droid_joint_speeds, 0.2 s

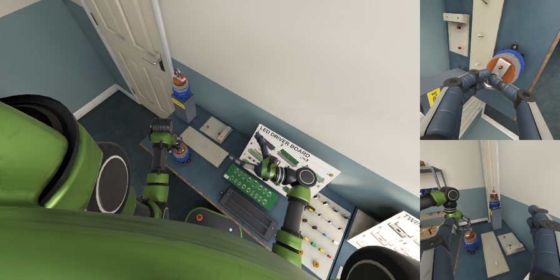R joints 4 -16 110 91 -102 4, 418 -12 398, 53 85 0, 85 -53 0, 126, tips 0 -75 146, 12 74 147, -12 74 147. L joints 20 -9 107 -7 -108 -36, 421 321 184, 45 -11 -89, -86 21 -46, 0, tips 0 6 143, 12 -8 145, -12 -12 147. Torso joints 839. Camera 92 22 1025, 43 15 -89, 33 -94 0

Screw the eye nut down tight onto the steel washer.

[0.00, 0.00, 0.00, 0.00, 0.00, 0.00, 0.00, 0.000, 0.000, 0.000, 0.000, 0.000, 0.000, 0.000, 0.000, 0.000, -0.04, -0.08, 0.05, 0.12, 0.07, 0.52, 0.94, 0.000, 0.050, 0.009, 0.000, -0.039, 0.008, 0.000, -0.040, 0.004, 0.000]
